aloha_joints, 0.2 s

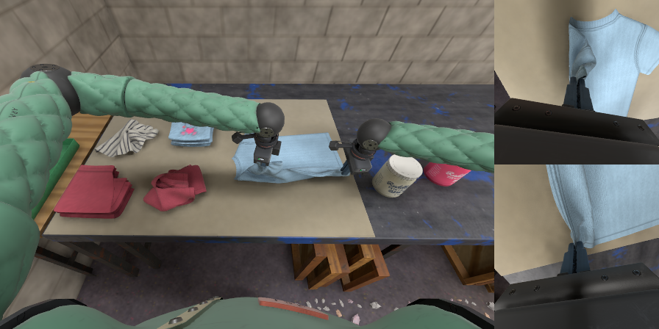R joints 70 70 -94 125 64 -71 148, 599 -355 890, 13 0 -99, 99 2 13, 3. L joints 81 26 -100 119 68 -81 -9, 597 -61 945, 13 -3 -99, 95 -26 14, 3. Torso joints 766. Base. Head 0 52. Camera 139 -4 1518, 62 0 -79, 0 -100 0
[1.420, 0.445, -1.742, 2.077, 1.187, -1.417, -0.159, 0.03, 1.221, 1.224, -1.639, 2.180, 1.112, -1.244, 2.590, 0.03, 0.766, 0.000, 0.000, 0.000, -0.001, 0.899]

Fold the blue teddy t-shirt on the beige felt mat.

[1.398, 0.452, -1.748, 2.164, 1.133, -1.451, -0.016, 0.05, 1.201, 1.247, -1.639, 2.233, 1.065, -1.239, 2.638, 0.05, 0.766, 0.000, 0.000, 0.000, -0.001, 0.899]
